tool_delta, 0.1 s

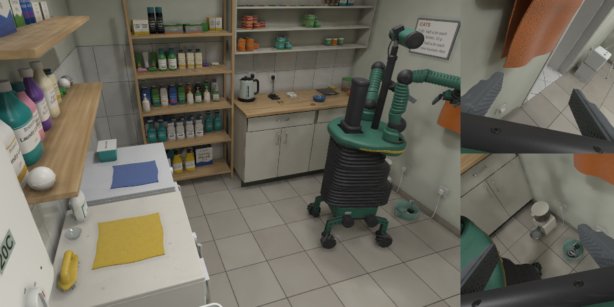R 1371 602 1810, 18 65 74, 96 5 -28, 110. L 1531 765 2364, 67 42 -61, -60 -18 -78, 92. Base. Camera 1806, 0 47 88, 100 -1 0

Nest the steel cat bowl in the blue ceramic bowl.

R500500500500500500500 L450480506514500490496 B500500500
